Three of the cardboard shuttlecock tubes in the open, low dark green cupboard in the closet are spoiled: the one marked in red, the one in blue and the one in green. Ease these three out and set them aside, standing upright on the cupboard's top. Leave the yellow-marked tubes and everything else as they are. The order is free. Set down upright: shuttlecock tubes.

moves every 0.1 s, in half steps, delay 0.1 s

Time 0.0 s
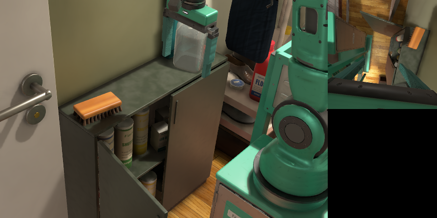C538 R527668515500600500427500568128e572530452

R502500501
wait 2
Re488500489
hold
Re485500487
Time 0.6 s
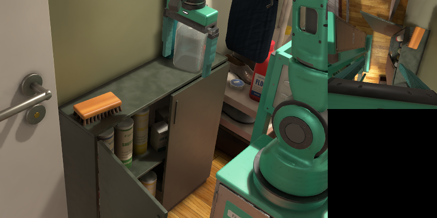C538 R527668514500600500427500568128e570530451

hold
Re485500487
hold
Re483500486
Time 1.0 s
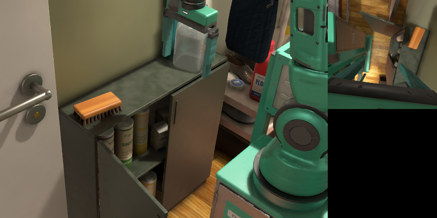C538 R527668515500600500427500568128e568530450

hold
Re481502485
Re480502484
hold
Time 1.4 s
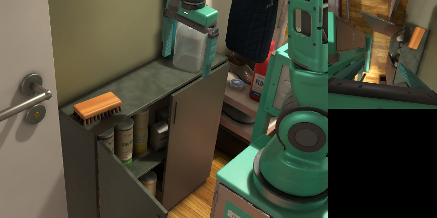C538 R527668514500600500427500568128e565531448

R502500504500500500460e481502485
R501514503496502502460e469506493
R498532503493506507460e454512510
R498558506488512511460e437522534
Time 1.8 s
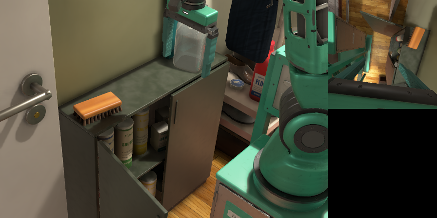C538 R526669515499600499427500569095e559532449

R494582505484516516482
R493600507482518519500
R492604509481520523500
R490606510482522526500
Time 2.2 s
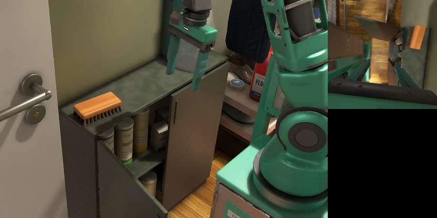C538 R525687516487599489436501577086e542542467

R489606512483522527500
R488610511483522527500
R488606511485522526500
R488606511486522527500
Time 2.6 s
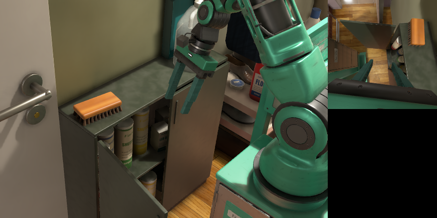C538 R523710517468592480448501586070e534562496

R486606513488522528500
R484606513488522528500
R482606512491522528500
R478604511492522526500
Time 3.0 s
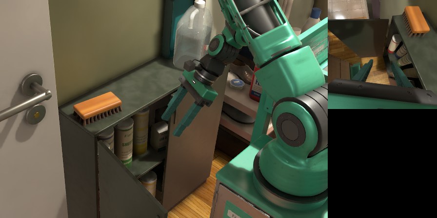C538 R519732520448583478462501593070e538589523

R472606509493522524500
R461602507495522521500e501644554
R453600504497522518500e462650527
R444596500500520514500e449636506
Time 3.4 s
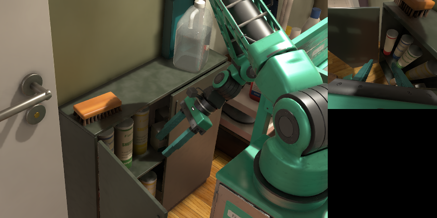C538 R513753521433572483477501597070e541619536

R438590498500520510500e469606503
R430576495501518506500e483572500
R426562495502516504500e476552493
R432540496e474530489
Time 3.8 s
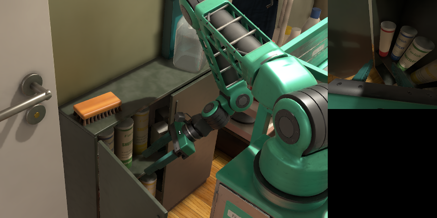C538 R499771520426567492490501599070e537636537

R447522495502506501500e473510486
R468506500
R486502500
hold
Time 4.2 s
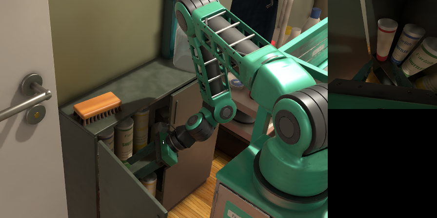C538 R490775519426567496494500600070e535638536

hold
R502498501
hold
hold
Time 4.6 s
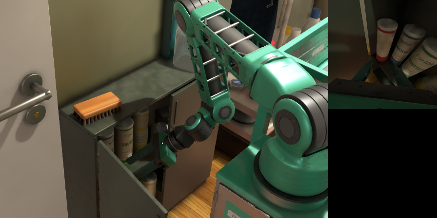C538 R490775519426567496494500600070e535638536

hold
hold
hold
hold
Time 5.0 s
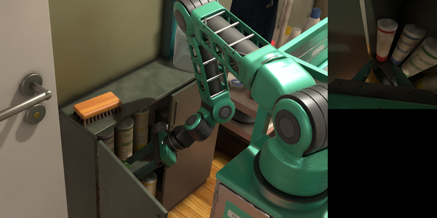C538 R490775519426567496494500600070e535638536

R487498501
R470498498498500499500
R447500495
R436500494
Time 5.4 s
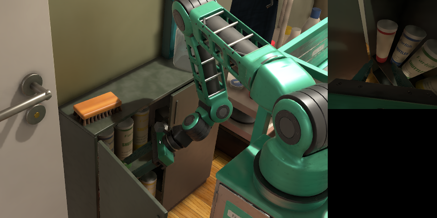C538 R485775519426567495494500600070e531636533

R436500494
R445500496
R453498497
R462498498500500500497
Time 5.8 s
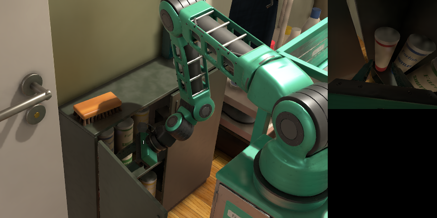C538 R473776518426567495494500600070e523634528

R470498501
R473500501
hold
R496500499
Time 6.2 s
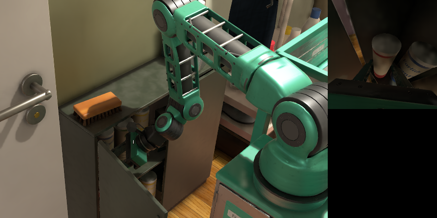C538 R466775517426567495494500600067e520634526

R502498501
R500498500499500502497
hold
R502500501500500500497
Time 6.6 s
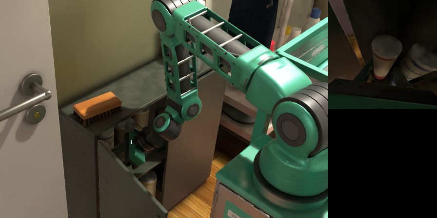C538 R466775517426567495494501600064e520634526

hold
hold
hold
R502500501500500500497
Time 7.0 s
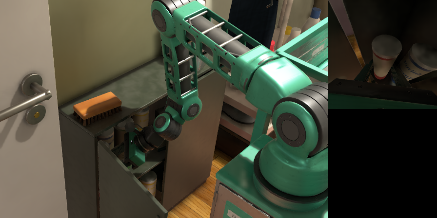C538 R466775517426567495494501600063e520634526

hold
hold
R502492501
R502484501
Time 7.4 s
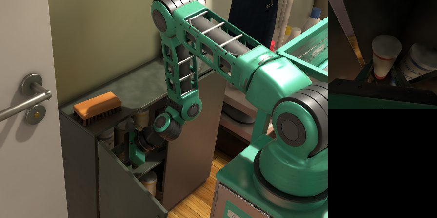C538 R466775517426567495494501600062e520633526

R500478500
R500482500
R502488501
R502494501
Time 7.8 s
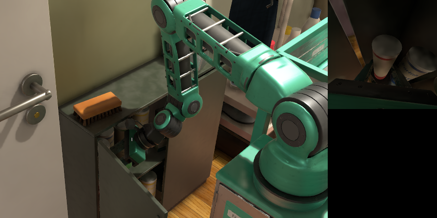C538 R466772517426567495494500600062e520630526

hold
hold
R516496501
R534490500
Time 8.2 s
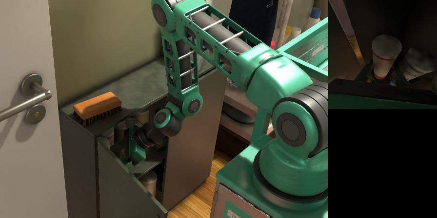C538 R466771517426567495494500600062e520630526

R555482494
R571474489
R586460484
R591448481
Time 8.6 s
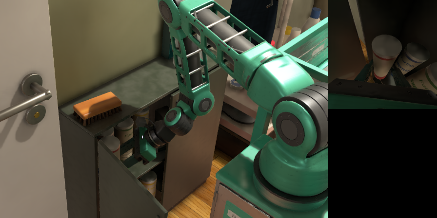C538 R479767516426567495494500600062e528627531

R589434484
R583424489
R576412499
R563406507
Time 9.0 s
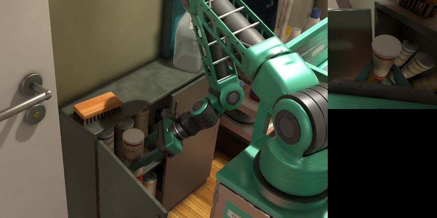C538 R497753513426567496494500600062e540615535

R552398517499500502500
R546394522
R539394525
R534392528500502500500
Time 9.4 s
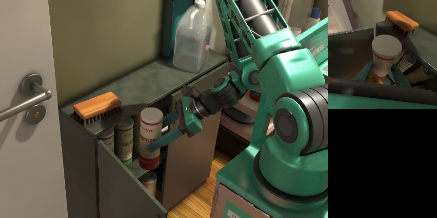C538 R507732516426567496495500600062e550593531

R527390531500504500500
R522394535499504502500
R516394540499504502500
R510396546499506502500
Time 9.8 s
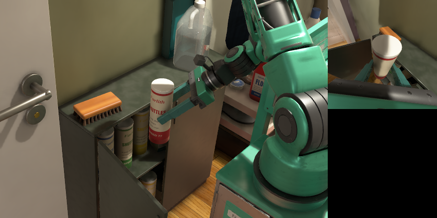C538 R513710522426567498497500600062e557570518

R496402555500510500500
R482412565500512500500
R459426576502512501500
R444450580500514500500
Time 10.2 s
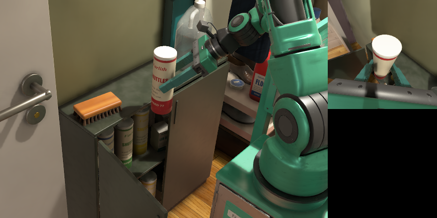C538 R511690534426567503504500600062e558556503

R423470576499514502500
R410484569501514503500
R402500556502514501500
R402510546502512501500
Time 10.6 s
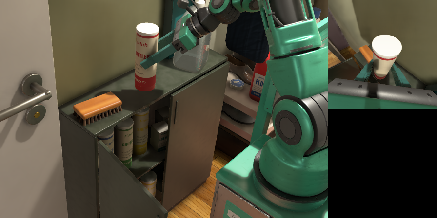C538 R494684549426567510514501599062e550556500

R417524532502510501500
R441538522
R470542511502504501500
R489538505
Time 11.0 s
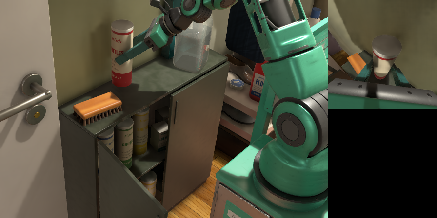C538 R478690555427567514519500598062e541562502

R502522501
hold
hold
hold
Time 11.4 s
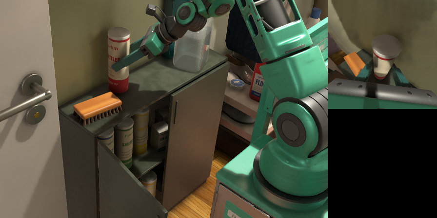C538 R478694555427566515520500598062e540564503

R502502501
R502504501
R501506503
R501506503
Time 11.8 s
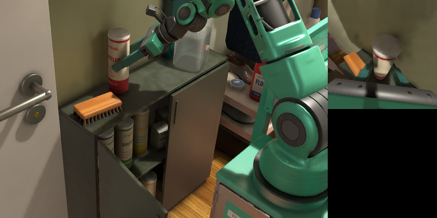C538 R478695555427567515520500598062e540564504

R502506501
R502506501
R501506503
R501506503
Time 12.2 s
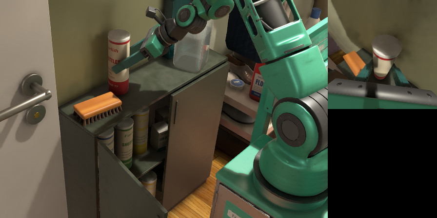C538 R478696555427567515520500598062e540566504

R502506501
R502508501
R502500501
hold
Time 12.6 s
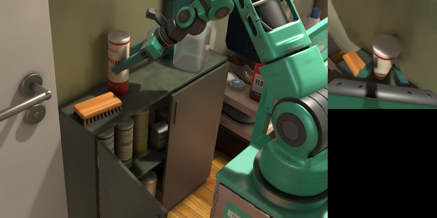C538 R478697555426566515520500598062e540566505

hold
hold
hold
hold
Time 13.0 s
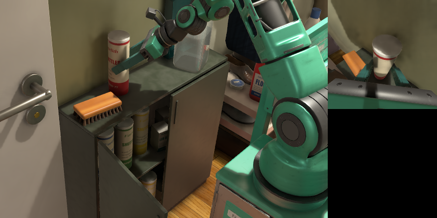C538 R478697555427566515520500598062e540566505

R502498501500500500518
hold
hold
hold
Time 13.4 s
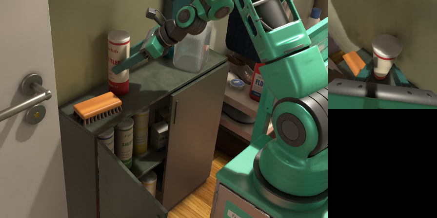C538 R478697555427566515520500598062e540566505

hold
hold
hold
hold
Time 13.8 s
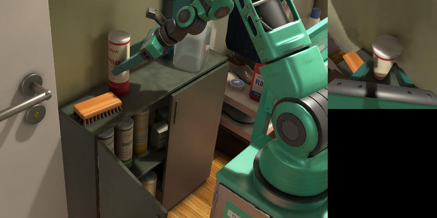C538 R478696555427566515520500598080e540566505

R516496499
R531490494
R546482493
R553482490498500499500
